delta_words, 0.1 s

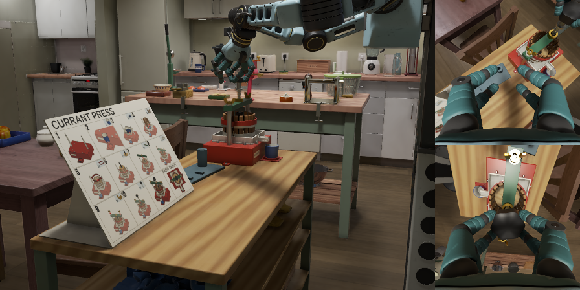R 79 128 1728, 0 100 0, -97 0 23, 34, tips 19 -25 130, 19 25 131, -19 25 131, -19 -25 131. L 27 102 1504, -31 79 54, 87 1 49, 31, tips 18 24 131, 19 -23 131, -19 -23 131, -19 23 131. Base. Camera 424, 0 21 98, 100 0 0

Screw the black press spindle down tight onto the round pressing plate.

R right 0 cw 33 close 15t500523491i500466484m500466484r500534484 L right 0 tipaway 0 close 1i500500500m500500500r500500500 B500500500
